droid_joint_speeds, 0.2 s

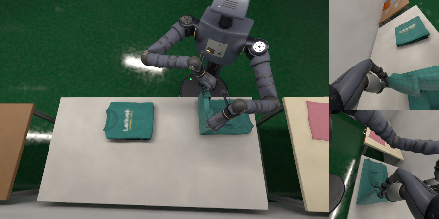R joints 85 24 -66 119 93 -74 6, 358 52 1078, 0 0 -100, 1 100 0, 0, tips 13 38 126, 21 50 126, 4 52 126, -13 48 122, -27 49 109. L joints 68 38 -41 100 69 -90 10, 574 163 1078, 0 0 -100, -79 61 0, 0, tips 15 -39 124, 22 -52 126, 6 -52 126, -12 -47 122, -28 -49 109. Torso joints 677. Base. Camera 915 108 2107, -28 -21 -94, -45 89 -6

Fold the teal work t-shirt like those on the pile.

[-0.02, 0.19, 0.04, 0.14, -0.01, -0.01, 0.10, 1.00, 0.000, 0.000, 0.000, 0.000, 0.000, 0.000, 0.000, 0.000, 0.000, 0.000, 0.000, 0.000, 0.000, 0.000, 0.000, 0.08, -0.23, -0.09, -0.14, -0.05, 0.02, -0.06, 1.00, 0.000, 0.000, 0.000, 0.000, 0.000, 0.000, 0.000, 0.000, 0.000, 0.000, 0.000, 0.000, 0.000, 0.000, 0.000, 0.000, 0.000, 0.000, 0.18]
